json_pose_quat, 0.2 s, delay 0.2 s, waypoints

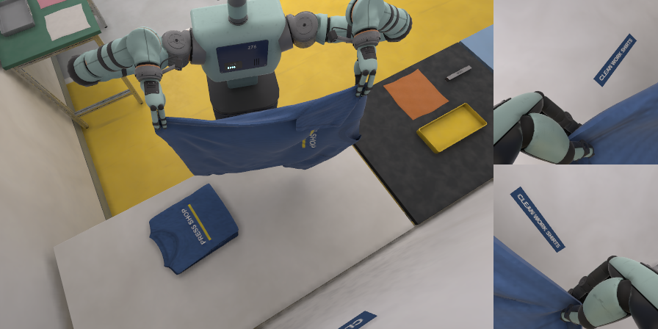R 409 -270 1453, 48 -13 -87, 88 8 47, 0, tips 10 31 105, 18 39 104, 3 39 105. L 409 271 1451, 47 -4 -88, -88 8 -47, 0, tips 13 -29 105, 18 -41 105, 4 -40 106. Base. Camera 792 -96 2051, -36 4 -93, 18 98 -3
{"right": {"position": [0.409, -0.270, 1.453], "rotation": [0.224, 0.669, 0.699, 0.121], "gripper": 0.000, "thumb": [0.010, 0.031, 0.105], "index": [0.018, 0.039, 0.104], "middle": [0.003, 0.039, 0.105]}, "left": {"position": [0.409, 0.271, 1.451], "rotation": [0.163, -0.656, 0.715, -0.178], "gripper": 0.000, "thumb": [0.013, -0.029, 0.105], "index": [0.018, -0.041, 0.105], "middle": [0.004, -0.040, 0.106]}, "base": [0.000, 0.000, 0.000]}

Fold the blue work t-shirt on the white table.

{"right": {"thumb": [0.017, 0.065, 0.088], "index": [0.014, 0.019, 0.092], "middle": [0.004, 0.029, 0.099]}, "left": {"thumb": [0.017, -0.064, 0.088], "index": [0.015, -0.020, 0.094], "middle": [0.005, -0.028, 0.098]}}
